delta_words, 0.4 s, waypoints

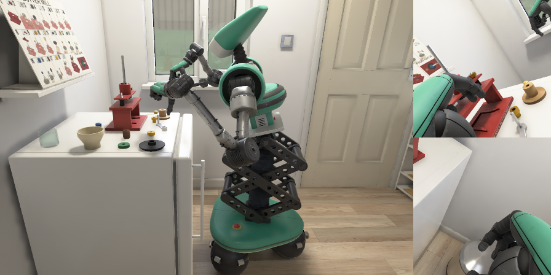R -157 258 1518, 0 99 -15, -100 -1 -4, 17, tips 15 24 124, 15 70 125, 7 43 74, -10 41 66, -21 39 60. L -163 249 1050, -25 82 52, 49 57 -66, 79, tips 15 -1 124, 24 -93 126, 6 -97 125, -10 -40 66, -22 -39 59. Base. Camera 1219, 1 35 94, 100 -2 0

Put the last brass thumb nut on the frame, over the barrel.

R right 0 close 1t500500500i499500500m500500500r500500500l500500500 L left 24 down 39 near 22 tipnear 16 ccw 5 tipright 9 close 29t500487500i500514500m500518500r500500500l501500499 B500500500
